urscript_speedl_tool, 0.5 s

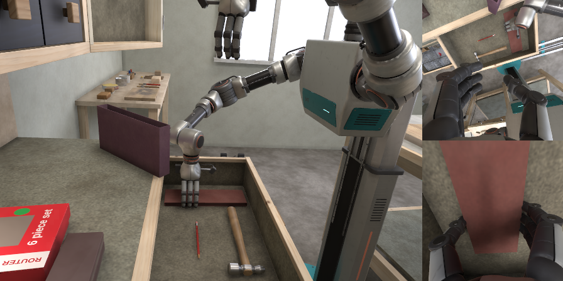R -46 604 997, 0 100 0, 9 0 -100, 92, tips 0 -57 146, 23 53 147, 0 54 147, -23 54 147. L 56 46 810, 0 100 0, 30 0 95, 38, tips 0 29 145, 23 -27 146, 0 -27 146, -23 -27 146. Camera 1337, 2 35 94, 100 -6 0

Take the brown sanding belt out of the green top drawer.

speedl(in_tool([0.008, 0.000, -0.046, 0.00, 0.00, 0.00]), a=5) # right
rq_move(100) # right
set_thumb([0.000, 0.008, -0.004]) # right
set_index([0.000, -0.013, -0.001]) # right
set_middle([0.000, -0.012, -0.001]) # right
set_ring([0.000, -0.012, -0.001]) # right
speedl(in_tool([0.000, 0.000, 0.000, 0.00, 0.00, 0.00]), a=5) # left
rq_move(178) # left
set_thumb([0.000, 0.000, 0.000]) # left
set_index([0.000, 0.000, 0.000]) # left
set_middle([0.000, 0.000, 0.000]) # left
set_ring([0.000, 0.000, 0.000]) # left
